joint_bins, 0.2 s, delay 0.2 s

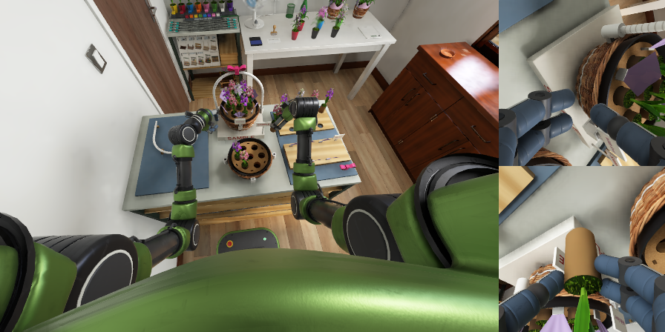R joints 5 15 111 2 -78 -142, 628 -206 174, 24 40 -88, -85 53 0, 24, tips 0 -22 145, 12 19 146, -12 21 147. L joints -6 8 112 36 -49 141, 652 85 192, 55 -26 -79, 61 -51 60, 13, tips 0 16 145, 12 -14 146, -12 -15 146. Torso joints 658. Base. Camera 96 -8 804, 45 -6 -89, -13 -99 0

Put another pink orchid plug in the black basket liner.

113 125 134 139 125 118 20 128 128 128 128 128 128 128 128 128 128 128 128 128 128 128 29 128 128 128 128 128 128 128 128 128 128 128 128 128
